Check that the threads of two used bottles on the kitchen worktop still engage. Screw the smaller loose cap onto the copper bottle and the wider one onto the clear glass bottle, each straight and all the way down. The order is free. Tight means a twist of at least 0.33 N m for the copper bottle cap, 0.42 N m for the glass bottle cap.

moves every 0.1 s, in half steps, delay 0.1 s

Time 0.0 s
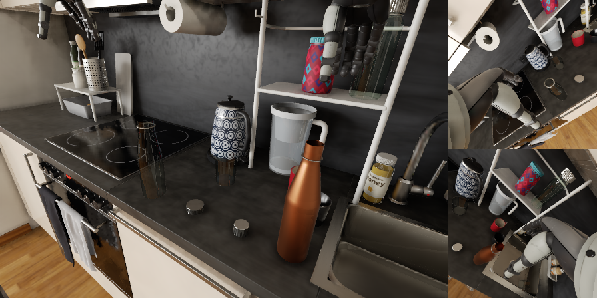C526 R537511334500600500557500582081t513490603i518589604m503590605r489590602l476588586e574508267 L421502378500600500443500417081t513510603i518411604m503411605r489410602l476412586e361508321

hold
R493506507503494504500e502500498 L510508501m500501500r500501500
R484514516505486507500e505502493 L525522503500498500500
R477520525508480515500e510502486 L543538504t500497501i500501500r500502500l500501501
R472524530511476521500e512510486 L557552504500496498500t500490503i500505502m500502501r500503500l500502501
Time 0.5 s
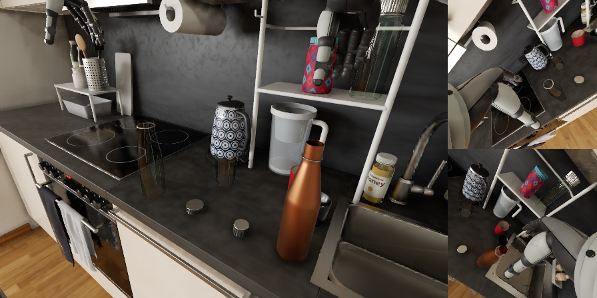C526 R534514338494600503549500587081t513490603i518589604m503590605r489590602l476588586e575508265 L426506378500600500444500417081t513510603i518411604m503411605r489411602l476412586e362508322

R471520526511478521500e511518492 L571568504500494498500t500497501i500503501m500503500
R476516516507486517500e506522501 L582580506500492498500t500493502i500506502m500504500r500503500l500502501
R485510508503492510500 L584586506500492498500t500490502i500508502m500504500
L583590504500492500500t500501500i500501500m500501500l500500501
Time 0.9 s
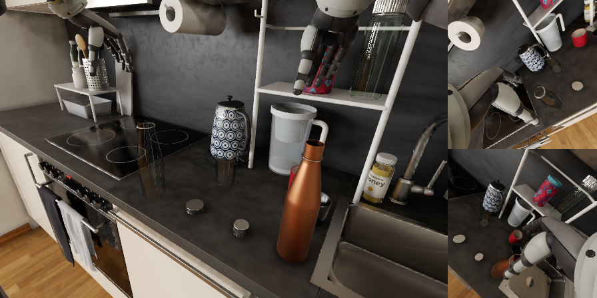C526 R529517342482598507538500592081t513490603i518589604m503590605r489590602l476588586e576511265 L443522379501600499449500414072t513501606i518418606m503415605r490415602l477415587e365504324

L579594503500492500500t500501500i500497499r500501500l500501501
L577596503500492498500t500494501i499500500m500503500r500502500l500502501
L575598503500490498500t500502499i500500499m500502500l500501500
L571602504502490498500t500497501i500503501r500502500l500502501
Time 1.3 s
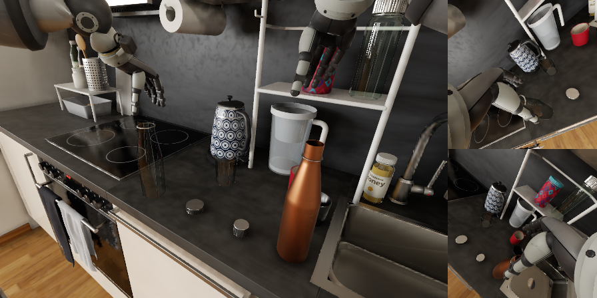C526 R529517342482598507538500592081t513490603i518589604m503590605r489590602l476588586e576512265 L458540380501600499453499411069t513499606i517418606m503417606r490416602l477416588e371496327

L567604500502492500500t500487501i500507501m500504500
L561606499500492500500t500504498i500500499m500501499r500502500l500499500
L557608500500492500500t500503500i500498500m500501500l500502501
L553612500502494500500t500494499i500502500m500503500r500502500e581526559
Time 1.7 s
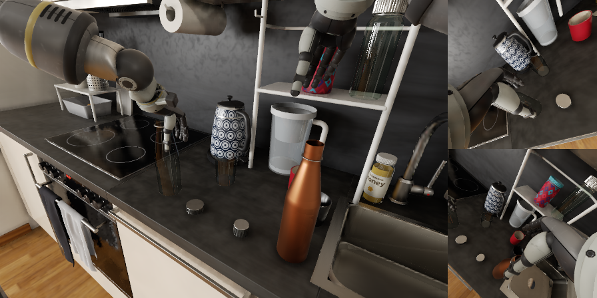C526 R529517342482598507538500592081t513490603i518589604m503590605r489590602l476588586e576512265 L471563379500600499459499409062t513495606i517422606m503420605r490418602l477417588e388489337

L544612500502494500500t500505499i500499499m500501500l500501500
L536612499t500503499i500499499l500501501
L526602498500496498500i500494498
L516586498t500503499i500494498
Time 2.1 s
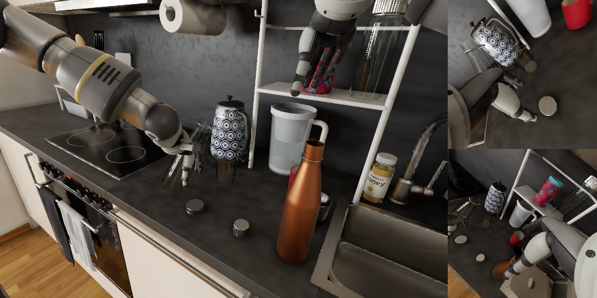C526 R529517342482598507538500592081t513490603i518589604m503590605r489590602l476588586e576512265 L481590379500600499463499407066t512500605i517422607m503421605r490420602l477419589e408499351

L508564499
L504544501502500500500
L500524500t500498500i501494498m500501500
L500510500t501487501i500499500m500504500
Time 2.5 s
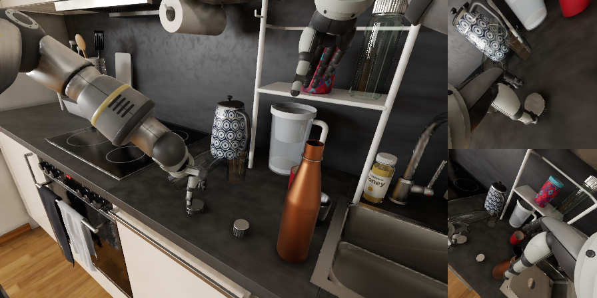C526 R529517342482598507538500592081t513490603i518589604m503590605r489590602l476588586e576512265 L482600379500600500464500407068t512501605i517421607m503421605r490420602l477419589e412506354

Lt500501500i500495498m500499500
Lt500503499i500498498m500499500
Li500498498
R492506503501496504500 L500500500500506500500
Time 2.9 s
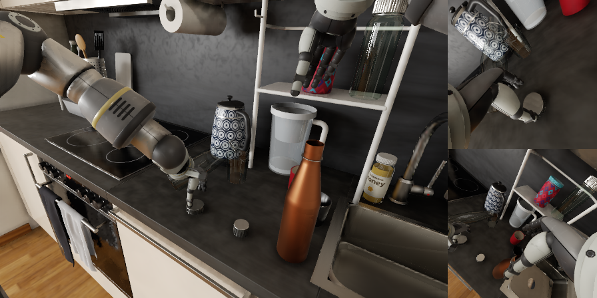C526 R529517342482598507538500592081t513490603i518589604m503590605r489590602l476588586e576512265 L482600379500600500464500407066t513499605i517420607m503421605r490420602l477419589e412506354

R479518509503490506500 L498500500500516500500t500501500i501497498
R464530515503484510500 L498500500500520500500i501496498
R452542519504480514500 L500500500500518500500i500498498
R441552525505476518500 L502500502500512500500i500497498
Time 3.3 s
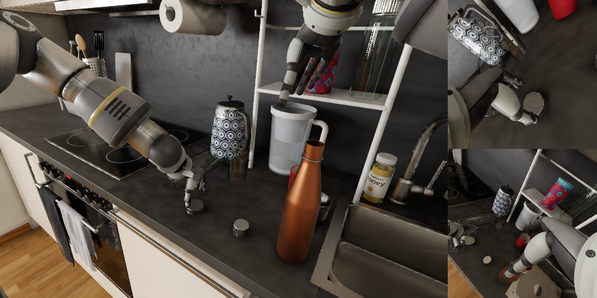C526 R523522344476597507530500595081t513490603i518589604m503590605r489590602l476588586e576515266 L482601379500600500454500411068t512501604i518421607m503421605r490420602l477419589e410506353

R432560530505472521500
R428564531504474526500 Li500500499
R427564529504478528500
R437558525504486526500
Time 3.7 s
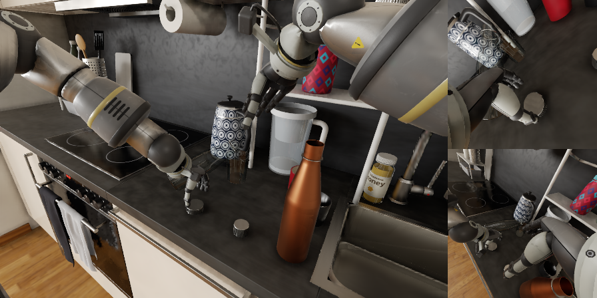C526 R508535350459591504511501599081t513490603i518589604m503590605r489590602l476588586e574527272 L482601379500600500450500413068t513501604i517419605m503421605r490420602l477419589e410506353

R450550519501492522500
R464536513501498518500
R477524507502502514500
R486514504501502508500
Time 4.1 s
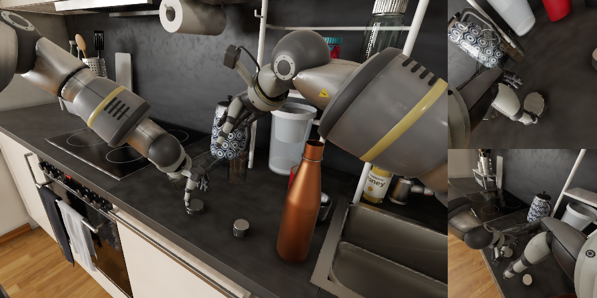C526 R497544354444583504507500600081t513490603i518589604m503590605r489590602l476588586e570540276 L482601379500600500450500413068t513501604i517420605m503421605r490420602l477419589e410506353

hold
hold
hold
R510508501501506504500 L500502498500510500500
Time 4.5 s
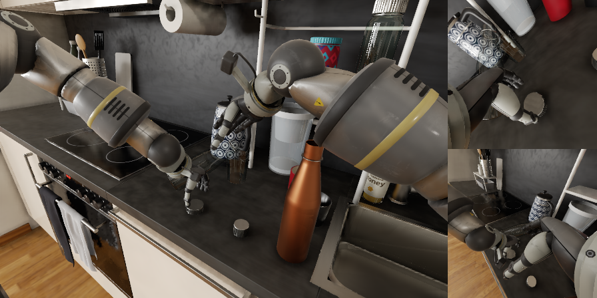C526 R496545355443582504507500600081t513490603i518589604m503590605r489590602l476588586e569541276 L482600379500600500450500413068t513501604i517420605m503421605r490420602l477419589e410506353

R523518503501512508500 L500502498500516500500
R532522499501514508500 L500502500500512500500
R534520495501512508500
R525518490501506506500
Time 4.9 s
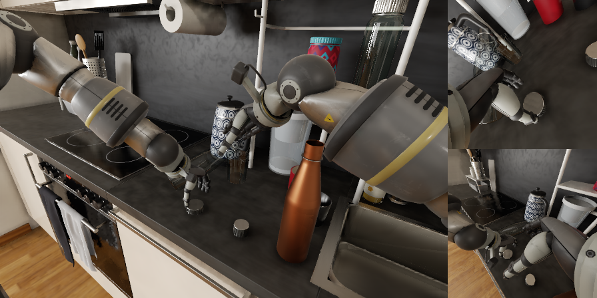C526 R501548355440580509515500599081t513490603i518589604m503590605r489590602l476588586e572544272 L482601379500600500444500417068t513501604i517420605m503421605r490420602l477419589e409506353

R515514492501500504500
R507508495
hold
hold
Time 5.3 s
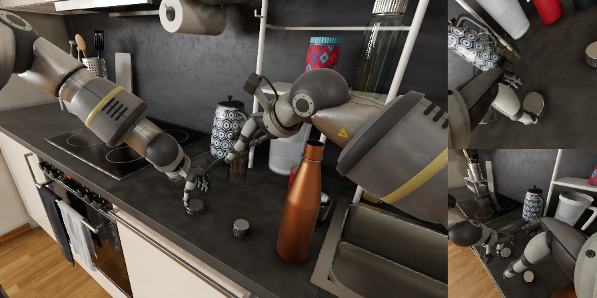C526 R504551353438578510516500599081t513490603i518589604m503590605r489590602l476588586e574547268 L482601379500600500444500417068t513501604i517420605m503421605r490420602l477419589e409506353

hold
L495476491m500499500
L492450485498496500500t500501500i500499500m500498500r500499500l500499500
L491426491493490497500t500502500l500498499
L490416501489484495500t500501500l500499500
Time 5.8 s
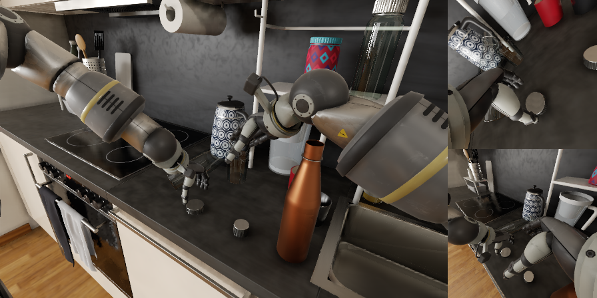C526 R504551354438578510516500599081t513490603i518589604m503590605r489590602l476588586e574547268 L481596377500600499444500417069t512501604i517420605m503420605r490419602l477419589e406502351

L493422519485478494500t500503500i500497500m500497500r500497500l500498499
L495438533483474494500t500501500i500499500m500499500r500499500l500498499
L496450543481472493500t500504500i500496500m500496500r500496500l500497498
L494458545480470491500t500501500i500499500m500499500r500499500l500499499
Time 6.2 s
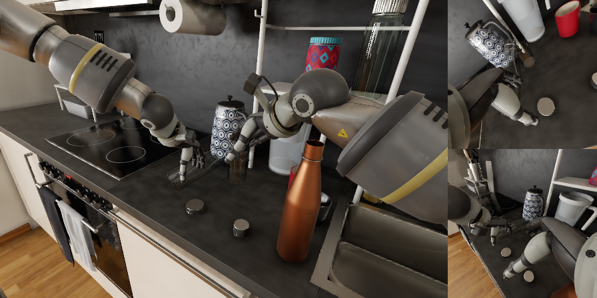C526 R504551353438578510516500599081t513490603i518589604m503590605r489590602l476588586e574547268 L480580380505599490458493410074t512504604i518417605m503417605r490417602l477417588e403492346

L493464548482470488500t500504500i500496500m500496500r500495500l499497498
L491470548482470486500t500501500i500499500m500498500r500498500l500500501
L491476550484470486500t500504499i500497499m500496500r500496500l500498500
L489480552486472484500t500501500i500501500m500499500r500499500l500501501
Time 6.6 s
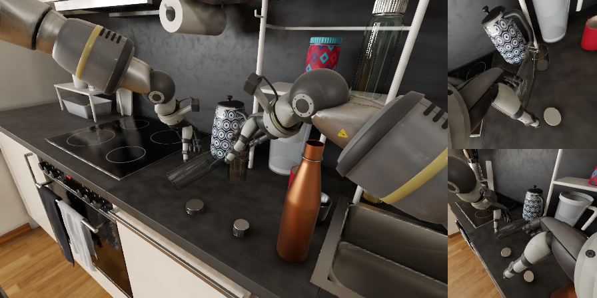C526 R504551353438578510516500599081t513490603i518589604m503590605r489590602l476588586e574547268 L479572390517596478477482404081t512507604i518413605m503414605r490413602l476415587e402491345

L488488554486472484500t500503499i500496499m500497500r500497500l500497498
L486496557486470484500
L484506557487470482500
L484514555489472481500
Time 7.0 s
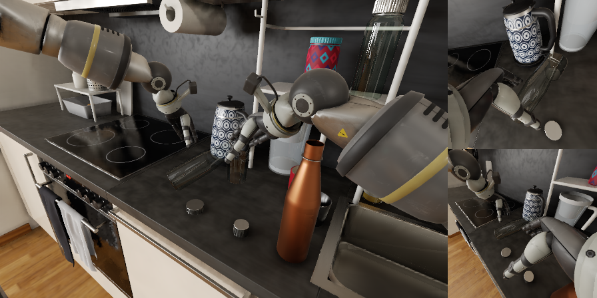C526 R504551353438578510516500599081t513490603i518589604m503590605r489590602l476588586e574547268 L477569402533590473496473404081t512510603i518414605m503411605r489410602l477415587e401495347

L491528548491476483500
L501538536494480485500
L512540516497488490500
L517534504499494496500
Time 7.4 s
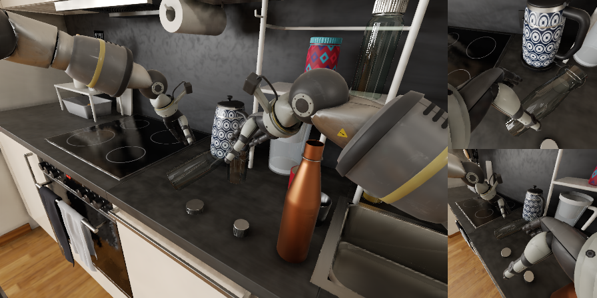C526 R504551353438578510516500599081t513490603i518589604m503590605r489590602l476588586e574547268 L476575412550583474510465407081t512511603i518412605m503411605r489410602l477414587e403503350

L512520498
hold
hold
hold
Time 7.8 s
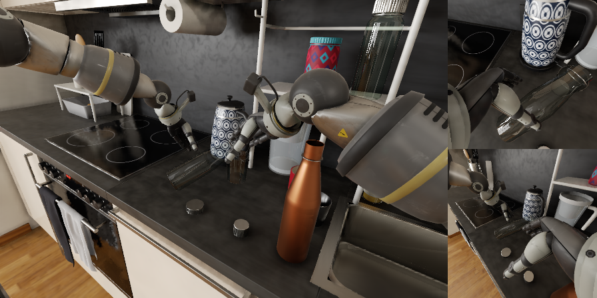C526 R504551353438578510516500599081t513490603i518589604m503590605r489590602l476588586e574547268 L478579412551582475511465407081t512511603i518412605m503411605r489410602l477414587e405503351

L508512497
L515524492
L523538489
L527544488
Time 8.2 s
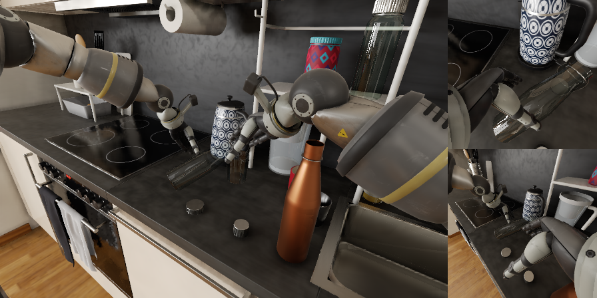C526 R504551353438578510516500599081t513490603i518589604m503590605r489590602l476588586e574547268 L481583411551582475511465407081t512511603i518412605m503411605r489410602l477414587e408504352

L527542488
L523536489
L517528491
L511520494
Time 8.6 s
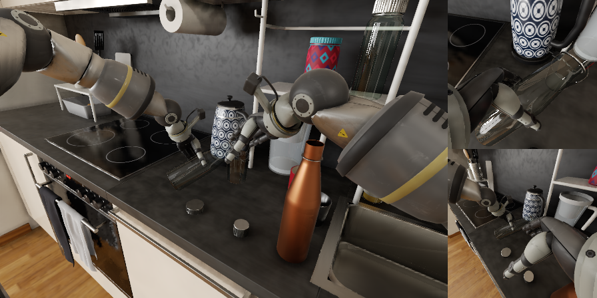C526 R504551353438578510516500599081t513490603i518589604m503590605r489590602l476588586e574547268 L486591408551582475511465407081t512511603i518412605m503411605r489410602l477414587e414506354

L506510497
hold
hold
Lt500494501i500502500m500502500r500502500l499502501
Lt500490502i500505501m500505500r500505500l499505503
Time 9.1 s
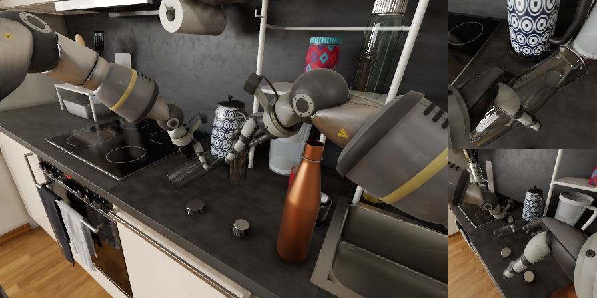C526 R504551353438578510516500599081t513490603i518589604m503590605r489590602l476588586e574547268 L487592408551582475511465407081t512511603i518412605m503411605r489410602l477414587e415506354

Lt500488501i500508500m500509500r500508500l500507503
Lt500498500i500498499m500510500r500510500l500506503
Lm500511500r500511500l500503501
Lt500500501i500496499m500507500r500507500l500500501
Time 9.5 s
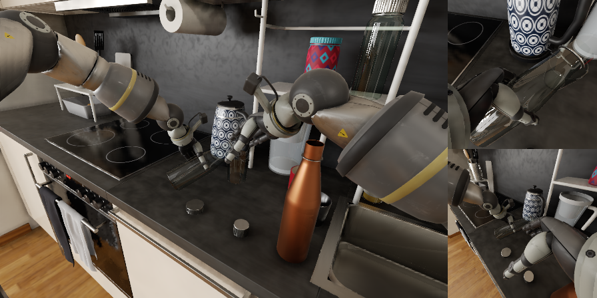C526 R504551353438578510516500599081t513490603i518589604m503590605r489590602l476588586e574547268 L487592408551582475511465407072t512503604i517418606m503419605r490418602l477421590e415506354

Lt501480501i500511502m500501500r500502500l500501500
Lt502462498i500521503m500504500r500503500
Lt503451491i500526501m500508499r500506500l500504501
Lt501456491m500512499r500508500l501506502
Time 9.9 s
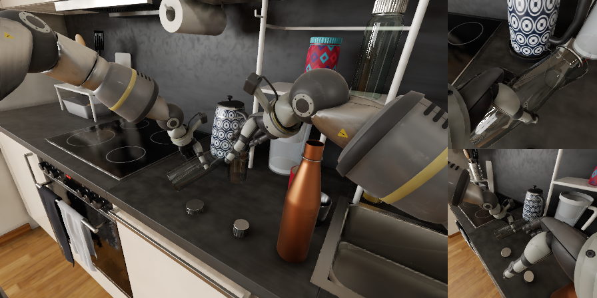C526 R504551353438578510516500599081t513490603i518589604m503590605r489590602l476588586e574547268 L487592408551582475511465407065t514499605i517420606m503423605r489423602l476420590e415506354

hold
Lt499457491r501506500
Lt498456491i500518500m501509499r501504500
L500498500500500498500l502504501
L496492499503500492500
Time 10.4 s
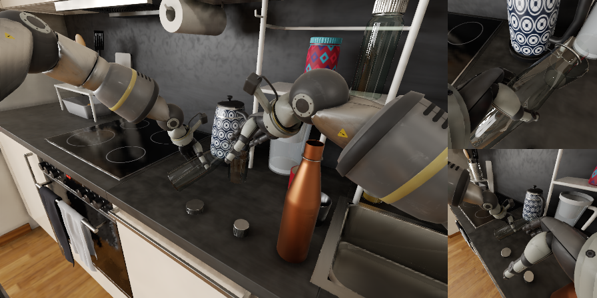C526 R504551353438578510516500599081t513490603i518589604m503590605r489590602l476588586e574547268 L487592408551582475511465407062t516499605i517423606m503425605r489425602l476422591e415506354

L487484496506500483500t497457491r501505500
L479474493509498477500
L473470492510500470500t496457491
L470472490511502466500
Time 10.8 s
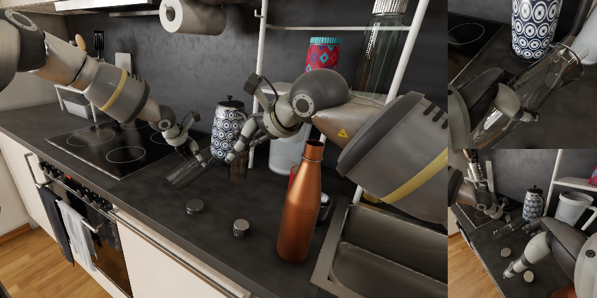C526 R504551353438578510516500599081t513490603i518589604m503590605r489590602l476588586e574547268 L484590407560577478508468406062t515499605i517423606m504425606r490424602l476422591e409505353

L464478487511502464500
L461482481511502464500t496456491l503504501
L459484480511504464500
L453486483511504464500
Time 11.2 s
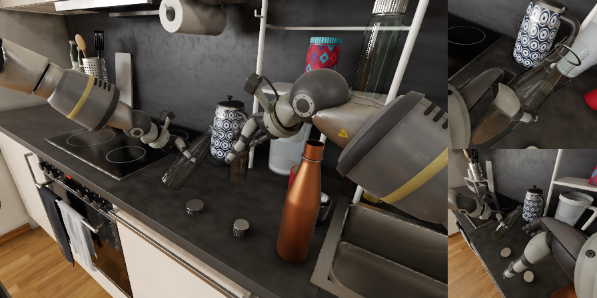C526 R504551353438578510516500599081t513490603i518589604m503590605r489590602l476588586e574547268 L478584405578561483499474403062t514499604i517423606m504425606r490424602l476422591e391511348

L459488482511504462500t496456491r500506500
L457496482509504464500
L455498484509504464500
L455498484511504462500
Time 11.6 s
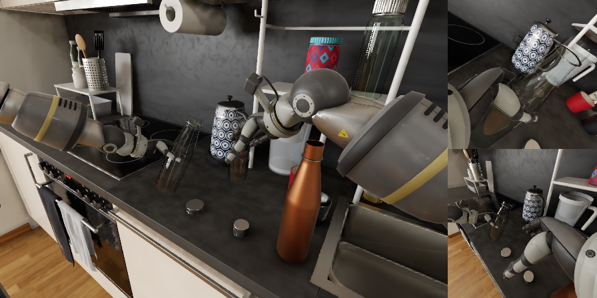C526 R504551353438578510516500599081t513490603i518589604m503590605r489590602l476588586e574547268 L469581401591539484490483402062t513499604i517424606m504425605r489424602l477421590e377520341

L455502484511504464500
L462502487509504466500
L466504491508502469500e507512507
L473506492506502473500e516502514
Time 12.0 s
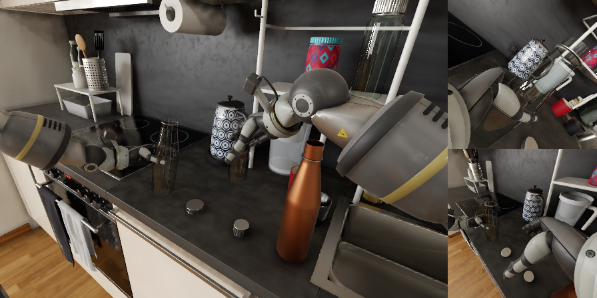C526 R504551353438578510516500599081t513490603i518589604m503590605r489590602l476588586e574547268 L460581398598515484484494401062t513499604i517424606m504425605r489424602l477421590e373526338

L479504495505500479500r501508500l502506502e521498517
L490506497502500488500e521496517
L498510498e518494514
L500512500e516496512
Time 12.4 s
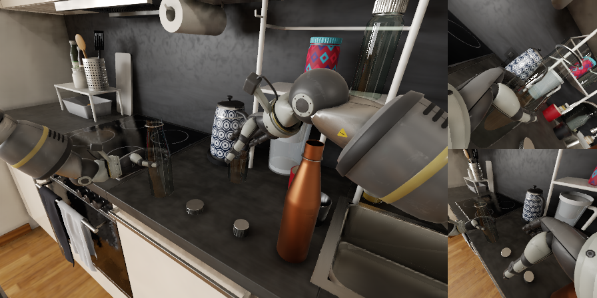C526 R504551353438578510516500599081t513490603i518589604m503590605r489590602l476588586e574547268 L455581397599500483483500401062t512499604i517424606m504425606r490424602l477421590e376526341

L498514500l500505502e514498510
L498514500e509498507
Le505500503
hold
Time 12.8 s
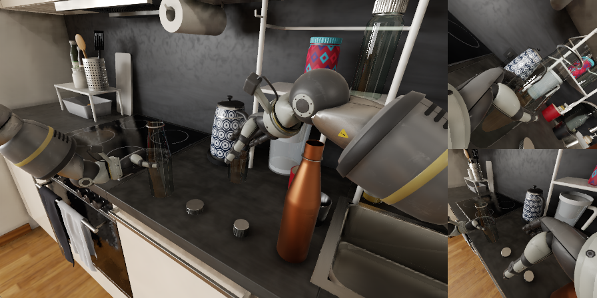C526 R504551353438578510516500599081t513490603i518589604m503590605r489590602l476588586e574547268 L455582397599499483483501401062t514499604i518424606m504425606r490424602l479421590e379525343

hold
L498514500t496477499i500509501m500505500r500504500l499503501
Lt501500500i500501500m500501500r500501500l501500500
Lt500501500i500499500m500499500r500499500l500499500
hold
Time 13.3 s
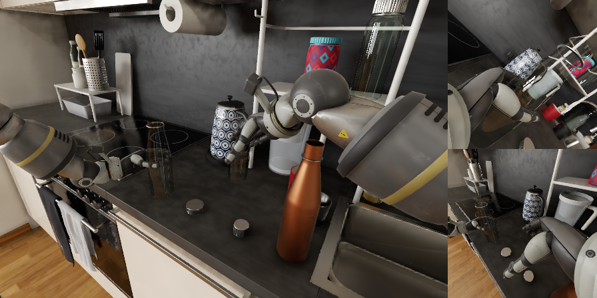C526 R504551353438578510516500599081t513490603i518589604m503590605r489590602l476588586e574547268 L455582397599500483483501401065t516502604i519423606m504424606r491424602l480421590e379525343

Lt497499500i499499500m500499500r500498500l499499500
Li500498500m500498500r500498500l499498499
Lt497502500i500496500m500495500r500494500l499496498
Lt497507500i500490499m499491500r499492500l498493497
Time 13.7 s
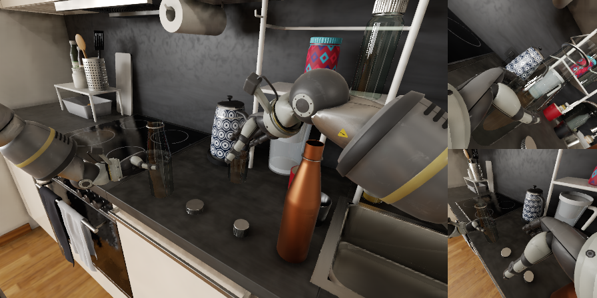C526 R504551353438578510516500599081t513490603i518589604m503590605r489590602l476588586e574547268 L455583397599500483483500401068t515503604i518422606m504423606r491422602l479420590e379525343

Lt497510498i499491498m499489500r499492500l498493497
Lt498508497r499493500
Lr500495500
Lt499500500
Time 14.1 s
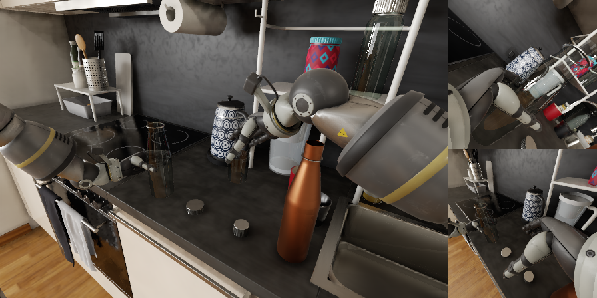C526 R504551353438578510516500599081t513490603i518589604m503590605r489590602l476588586e574547268 L455584397599500483483500401081t512513602i518412604m503412606r490413602l477413586e379525343

Lt502498501
hold
Lt501498501
hold
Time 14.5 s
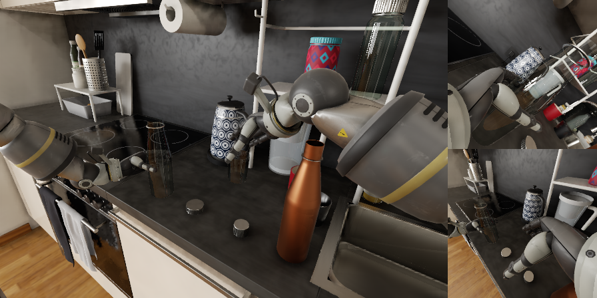C526 R504551353438578510516500599081t513490603i518589604m503590605r489590602l476588586e574547268 L455584397599500483483500401081t513512602i518411604m503411606r490410602l477413586e379525343

hold
hold
R489502495501500506500 L482500503t500499500
R481504493501498510500 L462498505
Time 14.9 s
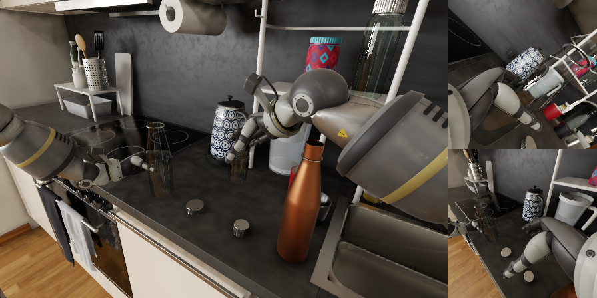C526 R504551353438578510516500599081t513490603i518589604m503590605r489590602l476588586e574547268 L455584397599500483483500401081t513511603i518411604m503411606r490410602l477413586e379525343

R471508492502496514500 L443494510
R468508490502496516500 L429494512t500498501i500501501m500502500r500502500l500501500
R473508492502498514500 L412494509501502504500t500500501i500500501m500500499r500500499l499499500
R483504494501498508500 L408492503501504508500t500498501i500502501m500502500r500502500l499500500
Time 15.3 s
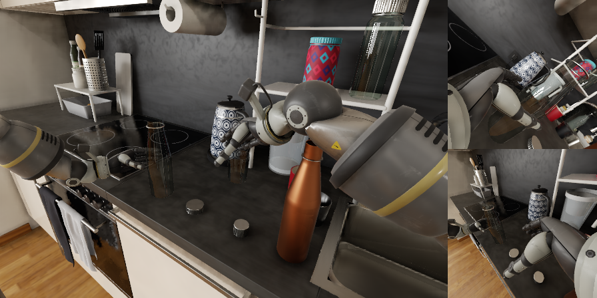C526 R498552351430571510513500599081t513490603i518589604m503590605r489590602l476588586e573552268 L442583399599500483483500401081t513510603i518411604m503411606r490411602l477414587e372526337

R490502497501498504500 L432494490504506512500t500499500i500501500m500499500r499500500l499498499e470488472
L464496475504510516500t500499500e491466491
L482496470505512520500m500501500l500499499
R502502500 L485494464505512523500m500501500r500501500
